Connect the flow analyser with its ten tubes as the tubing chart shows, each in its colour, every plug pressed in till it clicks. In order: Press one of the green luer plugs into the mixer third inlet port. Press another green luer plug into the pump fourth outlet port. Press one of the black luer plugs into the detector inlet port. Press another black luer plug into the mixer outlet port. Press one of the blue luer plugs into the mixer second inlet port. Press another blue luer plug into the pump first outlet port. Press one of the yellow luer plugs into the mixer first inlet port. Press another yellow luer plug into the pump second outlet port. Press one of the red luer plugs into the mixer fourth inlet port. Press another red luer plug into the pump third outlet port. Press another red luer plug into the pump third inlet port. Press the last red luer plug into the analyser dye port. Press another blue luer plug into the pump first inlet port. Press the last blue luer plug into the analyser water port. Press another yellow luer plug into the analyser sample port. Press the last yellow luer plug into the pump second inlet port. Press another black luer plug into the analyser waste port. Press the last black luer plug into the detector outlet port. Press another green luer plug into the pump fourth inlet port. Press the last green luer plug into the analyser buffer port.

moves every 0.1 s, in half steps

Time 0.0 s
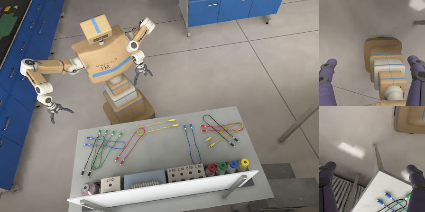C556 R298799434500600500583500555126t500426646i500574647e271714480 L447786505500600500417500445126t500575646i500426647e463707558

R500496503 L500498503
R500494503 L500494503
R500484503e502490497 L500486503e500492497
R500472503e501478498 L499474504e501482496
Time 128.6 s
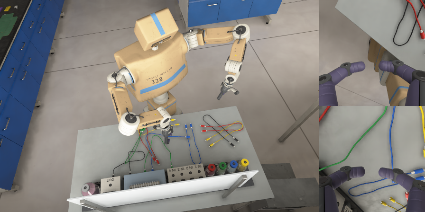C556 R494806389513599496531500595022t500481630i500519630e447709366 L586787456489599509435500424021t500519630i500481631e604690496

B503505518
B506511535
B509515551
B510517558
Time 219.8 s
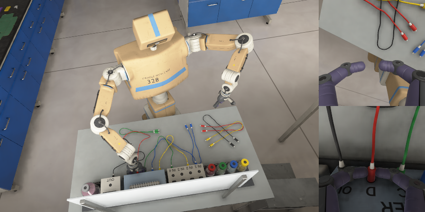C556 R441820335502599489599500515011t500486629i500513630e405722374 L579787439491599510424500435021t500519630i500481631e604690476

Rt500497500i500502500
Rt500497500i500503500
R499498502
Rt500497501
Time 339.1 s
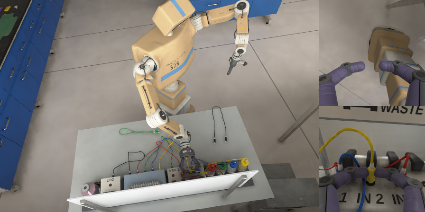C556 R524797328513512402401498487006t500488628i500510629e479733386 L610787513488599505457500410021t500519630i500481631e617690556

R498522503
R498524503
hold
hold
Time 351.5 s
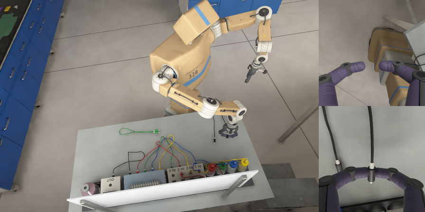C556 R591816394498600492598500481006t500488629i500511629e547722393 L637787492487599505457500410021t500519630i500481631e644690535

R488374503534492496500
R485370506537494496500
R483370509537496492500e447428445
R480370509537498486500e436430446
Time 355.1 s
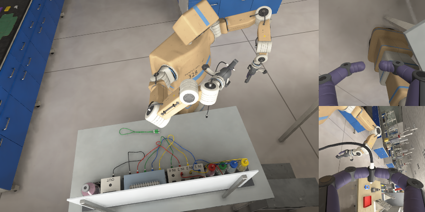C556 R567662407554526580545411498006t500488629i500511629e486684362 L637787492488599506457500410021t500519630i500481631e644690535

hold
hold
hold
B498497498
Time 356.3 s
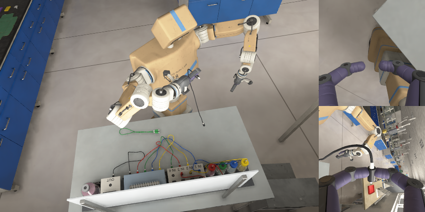C556 R525662397565526572544411492006t500488629i500511629e442684364 L606787471488599507444500417021t500519630i500481631e623690515

B462455460
B461454460
B462454459
B462455459
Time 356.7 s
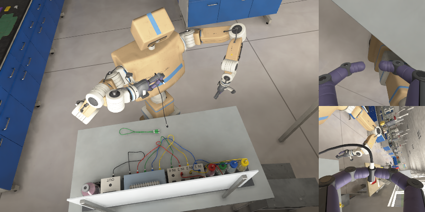C556 R488662393573525563543411486006t500488629i500511629e402684371 L577787457490599509434500425021t500519630i500481631e599690499

B464458462
B467460465
B470463468
B474468472
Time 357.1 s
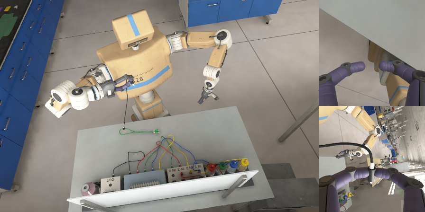C556 R456662394579525555541411482006t500488629i500511629e368684381 L552787448491599510427500432021t500519630i500481631e578690487

B479474477
B483479482
B489487488
B495493494
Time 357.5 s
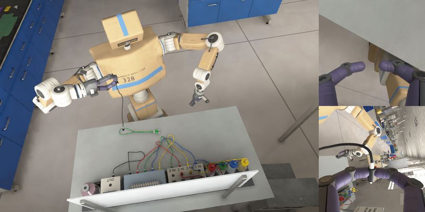C556 R442662395582525551540411480006t500488629i500511629e351684388 L541787445491599510424500435021t500519630i500481631e566690482

hold
hold
hold
hold
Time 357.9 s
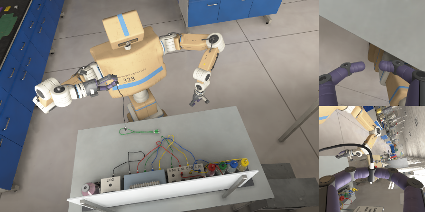C556 R443662395582526551540411480006t500488629i500511629e350684388 L541787444491599510424500435021t500519630i500481631e565690481

hold
hold
hold
hold
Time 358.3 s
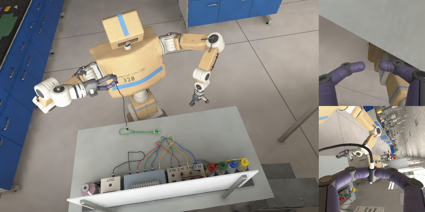C556 R443662395582526551540411480006t500488629i500511629e350684388 L541787445491599510424500435021t500519630i500481631e565690481

hold
hold
hold
hold
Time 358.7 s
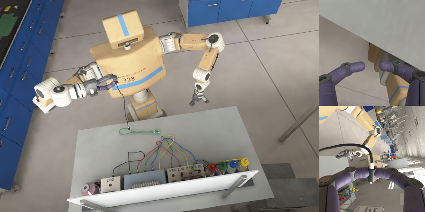C556 R443662395582526551540411480006t500488629i500511629e350684388 L541787445491599510424500435021t500519630i500481631e565690481

hold
hold
hold
hold
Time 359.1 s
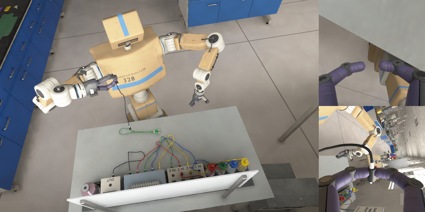C556 R443662395582526551540411480006t500488629i500511629e350684388 L541787445491599510424500435021t500519630i500481631e565690481

hold
hold
hold
hold
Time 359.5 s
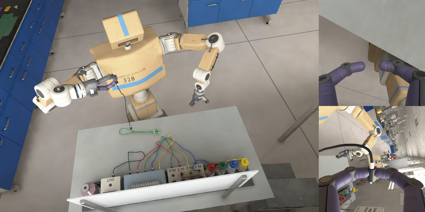C556 R443662395582526551540411480006t500488629i500511629e350684388 L541787445491599510424500435021t500519630i500481631e565690481

hold
hold
hold
hold
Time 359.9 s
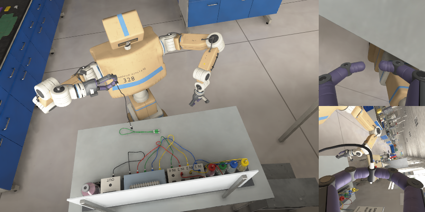C556 R443662395582526551540411480006t500488629i500511629e350684388 L541787445491599510424500435021t500519630i500481631e565690481

hold
hold
hold
hold
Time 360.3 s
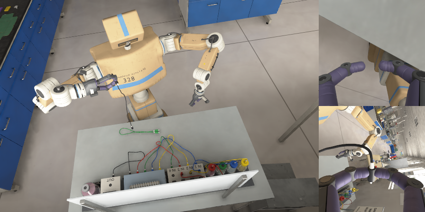C556 R443662395582526551540411480006t500488629i500511629e350684388 L541787445491599510424500435021t500519630i500481631e565690481

hold
hold
hold
hold
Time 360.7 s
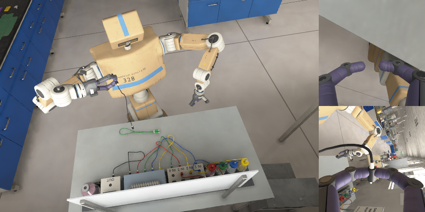C556 R443662395582526551540411480006t500488629i500511629e350684388 L541787445491599510424500435021t500519630i500481631e565690481

hold
hold
hold
hold
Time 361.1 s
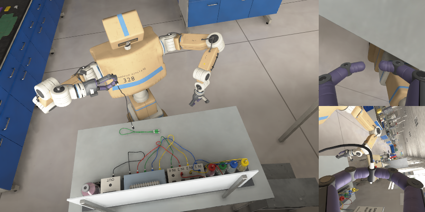C556 R443662395582526551540411480006t500488629i500511629e350684388 L541787445491599510424500435021t500519630i500481631e565690481

hold
hold
hold
hold
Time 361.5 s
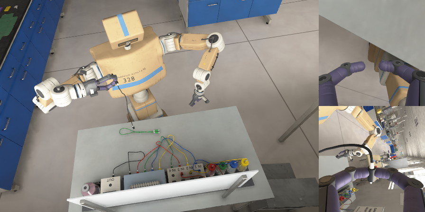C556 R443662395582526551540411480006t500488629i500511629e350684388 L541787445491599510424500435021t500519630i500481631e565690481

hold
hold
hold
hold
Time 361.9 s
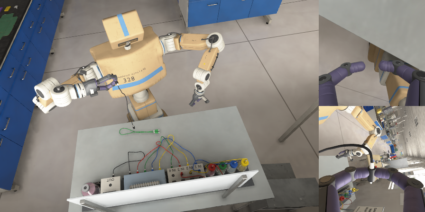C556 R443662395582526551540411480006t500488629i500511629e350684388 L541787445491599510424500435021t500519630i500481631e565690481

hold
hold
hold
hold
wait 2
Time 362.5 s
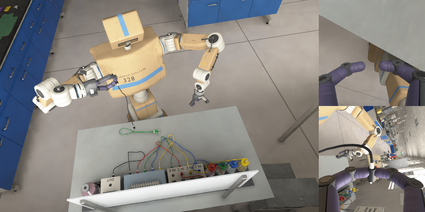C556 R443662395582526551540411480006t500488629i500511629e350684388 L541787445491599510424500435021t500519630i500481631e565690481

hold
hold
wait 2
R484516488497504500500
R468536469493506502500
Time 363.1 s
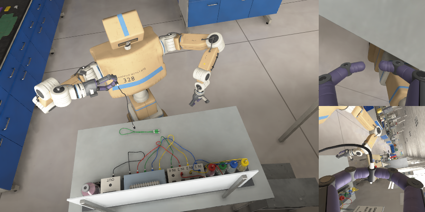C556 R442664394583526550540410480006t500488629i500511629e348685389 L541787445491599510424500435021t500519630i500481631e565690481

R453560453488508503500
R447578445482508503500
R445596444475502503500
R449602449469496503500
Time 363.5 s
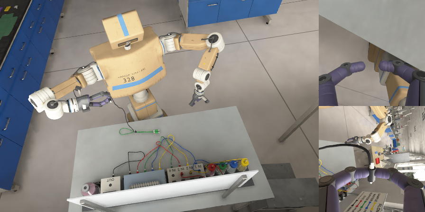C556 R431681382584533543540409490006t500488629i500511629e339688392 L541787445491599510424500435021t500519630i500481631e566690481

R453602453465494503500
R456598452462490500500
R452594449457488496500
R450584450455488495500
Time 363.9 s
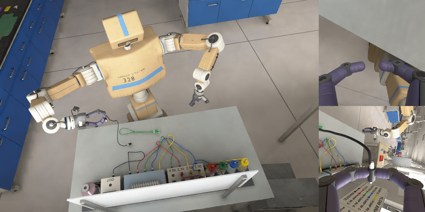C556 R420703369582542538538409519006t500488629i500511629e336689395 L541787445491599510424500435021t500519630i500481631e565690481

R454568458458488498500
R461558466458490498500
R462560470452486500500
R462566470442482505500
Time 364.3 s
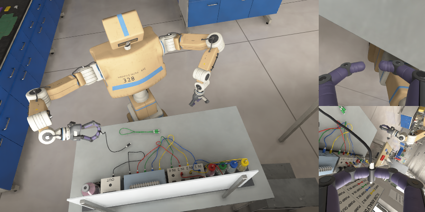C556 R410719360581551530532419549006t500488629i500511629e334688396 L541787445491599510424500435021t500519630i500481631e565690481

R468568469433478510500
R475566470431476516500
R482560471433474523500
R486554473434472529500
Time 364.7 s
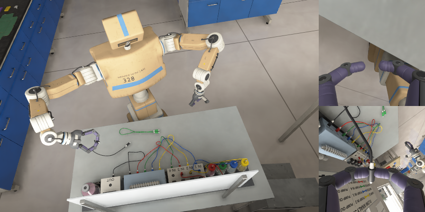C556 R404734352570570514525457587006t500488629i500511629e333687397 L541787445491599510424500435021t500519630i500481631e565690481

R487550477435470533500e501500498
R488548480437470537500e501508496
R485542483442470538500
R484538482443468539500
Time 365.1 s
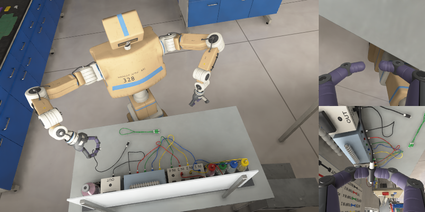C556 R400746346549587491508505600006t500488629i500511629e333688397 L541787445491599510424500435021t500519630i500481631e565690481

R484534482442466541500
R482530483444466542500
R479528481445466543500
R478526480448468543500
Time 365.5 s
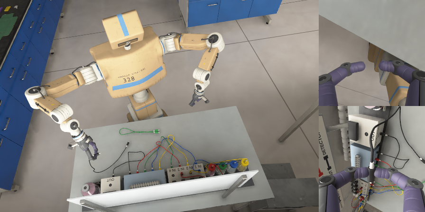C556 R396754341527589464475543587006t500488629i500511629e333688397 L541787445491599510424500435021t500519630i500481631e565690481

R473524479448470546500e503518490
R469524478448470546500e502528488
R463522473449474548500e506528487
R454522471449478551500e507534485
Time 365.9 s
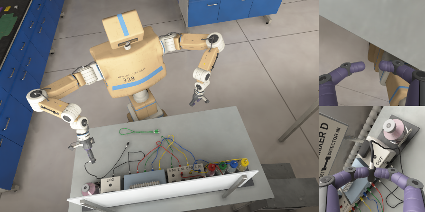C556 R389759334510576436440556557006t500488629i500511629e333692396 L541787445491599510424500435021t500519630i500481631e565690481

R443522465451484558500e511534483
R433522459454492561500e516540480
R433526452459498564500e529550470
R440532444463504565500e550548460
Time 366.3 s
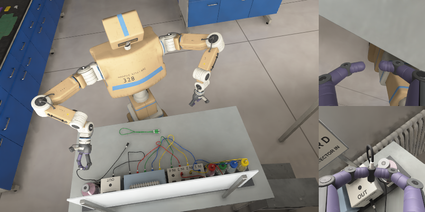C556 R375764324488550414414538534006t500488629i500510629e335701392 L541787445491599510424500435021t500519630i500481631e565690481

R460546438468508566500
R484556436470508563500
R503556448474508548500
R506548464481506531500
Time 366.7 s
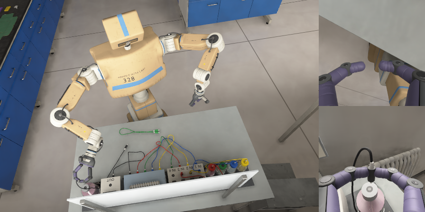C556 R370774310467521408406505534006t500488629i500510629e356714381 L541787444491599510424500435021t500519630i500481631e565690481

R504544483490504515500
R501538493496502505500
R498524499
R502508501
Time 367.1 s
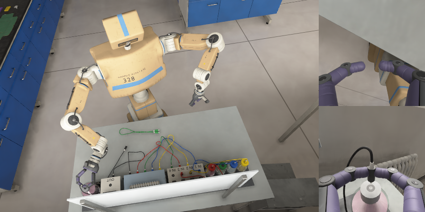C556 R370782307464514408407499536006t500488629i500510629e365721380 L541787445491599510424500435021t500519630i500481631e566690482

hold
R500496503
hold
hold
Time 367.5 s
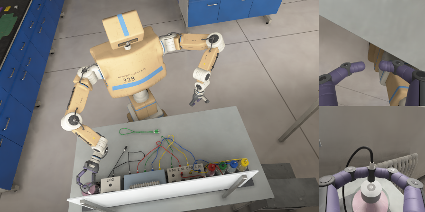C556 R371783307464514408407500536006t500488629i500510629e366721380 L541787445491599510424500435021t500519630i500481631e566690481

hold
R498494503
hold
hold
hold
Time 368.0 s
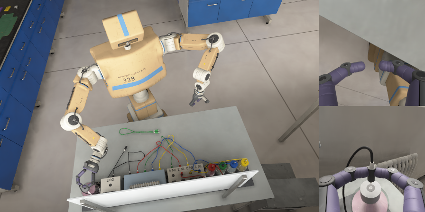C556 R370782307464514408407500536006t500488629i500510629e365720380 L541787445491599510424500435021t500519630i500481631e566690481

hold
R500508503497500500500
R499518502493500502500
R500516503
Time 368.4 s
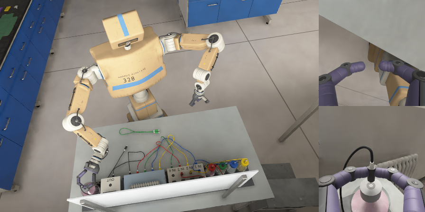C556 R370785307464511407407500536006t500488629i500510629e367723380 L541787445491599510424500435021t500519630i500481631e566690481

R500510503
R500506503
R499506504
R499510504
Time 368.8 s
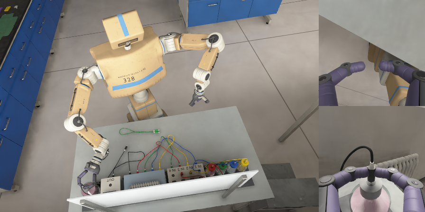C556 R370787307464511407407500536006t500488629i500511629e369725380 L541787445491599510424500435021t500519630i500481631e566690481

R500516503
R500520503
R499522504
hold
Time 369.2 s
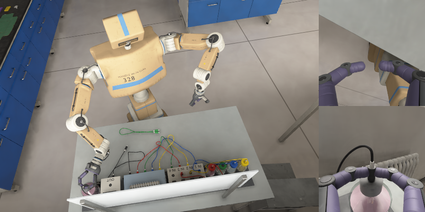C556 R370789307464510407407500536006t500488629i500511630e371726380 L541787445491599510424500435021t500519630i500481631e565690481

hold
R499508504
R499504504
R499502504
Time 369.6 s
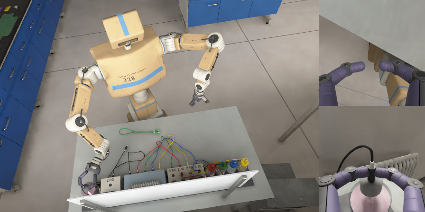C556 R370789307464511407407500536006t500488629i500511630e370726380 L541787445491599510424500435021t500519630i500481631e565690481

hold
hold
R499496504
R499492504
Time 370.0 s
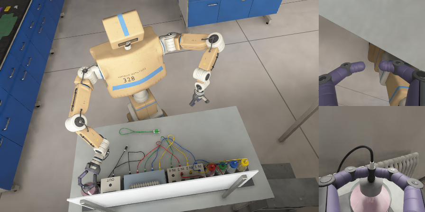C556 R370789307464511407407500536006t500488629i500511630e370726380 L541787445491599510424500435021t500519630i500481631e565690481

R500492503
hold
hold
R500496503t500514490i500477484
R500498503t500505497i500491496
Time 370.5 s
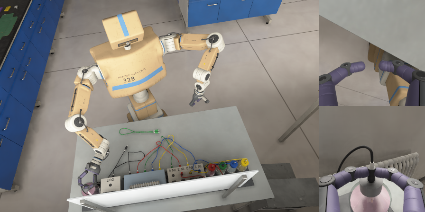C556 R370789307464511407407500536006t500488629i500511630e370726380 L541787445491599510424500435021t500519630i500481631e566690482

Rt500499500i500500501
Rt500497500i500503500
R500498503t500495500i500504500
Rt500493500i500507500
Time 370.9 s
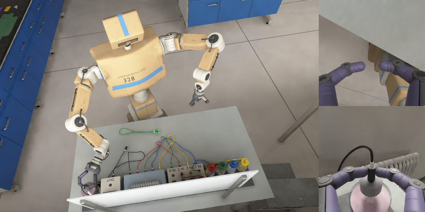C556 R370789307464511407407500536012t500484629i500513630e370726380 L541787445491599510424500435021t500519630i500481631e566690481

Rt500495500i500508500
R499496507t500498500i500505500
R506488525i500502500
R513482544i500499500
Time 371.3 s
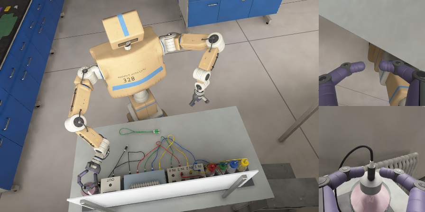C556 R371788309464511407407500536023t500480630i500520630e368726380 L541787445491599510424500435021t500519630i500481631e566690481

R513480554
R509480559500500500500
R500476574504494495500
R492470591510488490500
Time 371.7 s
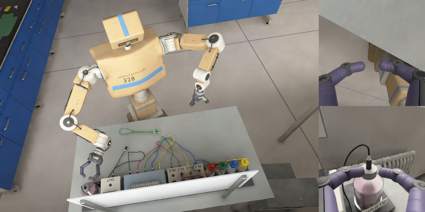C556 R373784322466514407406501534022t500480630i500519630e352733386 L541787445491599510424500435021t500519630i500481631e566690481

R497474603521480483500e396484547
R512486607532474477500e411464544
R538512600545470472500
R559536583557470471500
